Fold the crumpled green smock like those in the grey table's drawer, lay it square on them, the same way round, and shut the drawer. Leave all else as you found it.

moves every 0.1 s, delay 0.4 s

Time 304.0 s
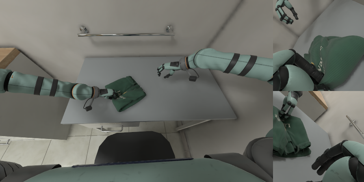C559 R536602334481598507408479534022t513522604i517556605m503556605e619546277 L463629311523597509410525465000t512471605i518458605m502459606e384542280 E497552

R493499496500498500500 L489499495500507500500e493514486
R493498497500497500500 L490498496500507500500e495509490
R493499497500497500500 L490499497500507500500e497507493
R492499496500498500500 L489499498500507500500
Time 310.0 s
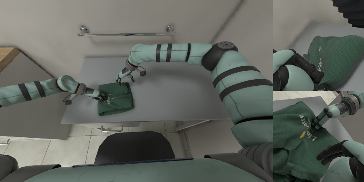C559 R483615330514599503403514481070t512498605i517581605m503581605e567551309 L445629308524597500403524501000t512471605i518458605m502459606e372557261 E497552

R503507500
R503507500
R503507500
R502507500
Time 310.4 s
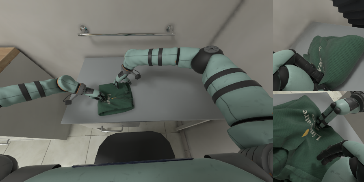C559 R479621329517598504404518478070t512498605i517581605m503581605e560554310 L445629308525597500403525501000t512471605i518458605m502459606e372557261 E497552

R502507499
R503506499
R502503500
hold
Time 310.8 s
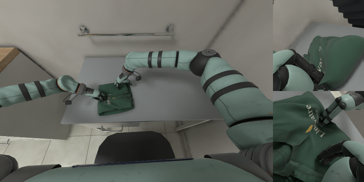C559 R480625330517598504404517478070t512498605i517581605m503581605e559557309 L445629308524597500403524501000t512471605i518458605m502459606e372557261 E497552

hold
hold
hold
R502498499
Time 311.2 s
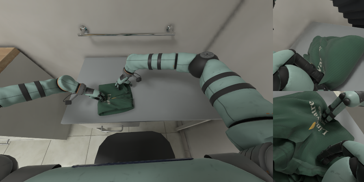C559 R480627330517598504404517478071t512498605i517581605m503581605e559559309 L445629308524597500403524501000t512471605i518458605m502459606e372557261 E497552

Rm501499501
R502499499
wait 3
Rm499500500
hold
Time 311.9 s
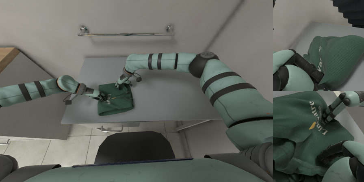C559 R481627330517598504404517478070t512498605i517581605m504581606e560559309 L445629308524597500403524501000t512471605i518458605m502459606e372557261 E497552

Rm499500499
R502498500
R505499501
R507499502
R508499502
R508499502
R508499502
R508499502e503498500
R508499502m500499501
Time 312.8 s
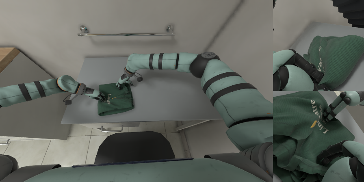C559 R482627331517598504404517478071t512498605i517581605m503581605e561559309 L445629308524597500403524501000t512471605i518458605m502459606e372557261 E497552

R509499502
R509500502m500498501
R508499503
R508499503m500497500
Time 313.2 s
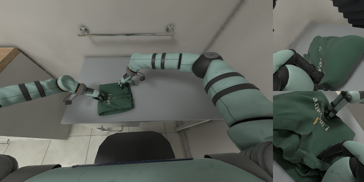C559 R485627332517599504404517478071t512498605i517581605m503581605e563559309 L445629308524597500403524501000t512471605i518458605m502459606e372557261 E497552

R508499502m500497500
R508499502
R508499502
R507498502
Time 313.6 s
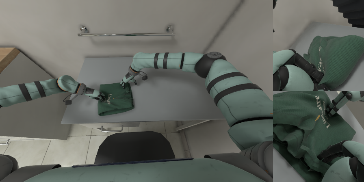C559 R488628333517599504404517478071t512498605i517581605m503582606e565559308 L445630308524597500403524501000t512471605i518458605m502459606e372557261 E497552

R507498502i500499500
R508499502
R508499502m500501500
R508499502
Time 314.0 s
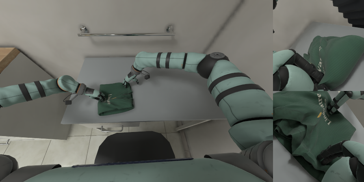C559 R492628335517598504404517478070t512498605i517581605m504580606e568559308 L445630308524597500403524501000t512471605i518458605m502459606e372557261 E497552

R507498501
R506494501
R505491501
R505491501
